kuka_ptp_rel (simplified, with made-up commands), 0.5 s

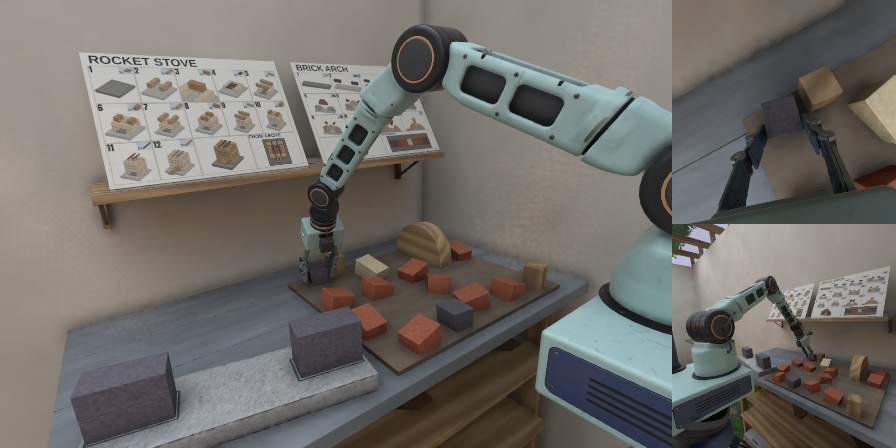R joints -15 57 -5 79 -21 21 46, 730 89 830, 44 -11 -89, -24 -97 0, 60. Torso joints 366. Base. Camera -68 524 1222, 81 -51 -27, -54 -84 -5

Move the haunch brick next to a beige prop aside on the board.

PTP_REL {A1 -0.02, A2 0.04, A3 0.00, A4 -0.05, A5 0.00, A6 0.04, A7 0.00}
GRIP(37.3)
